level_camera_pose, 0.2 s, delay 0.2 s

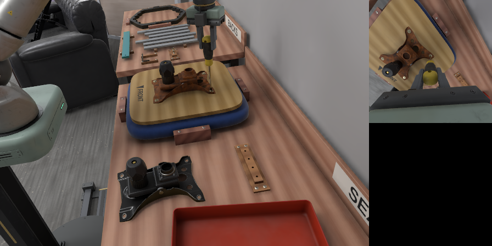R 35 368 941, 0 100 0, 88 0 -47, 31. Base. Camera 624, -7 58 81, 99 11 0
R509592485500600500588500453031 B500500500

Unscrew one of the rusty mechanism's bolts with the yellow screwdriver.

R509592485500600500589500545021
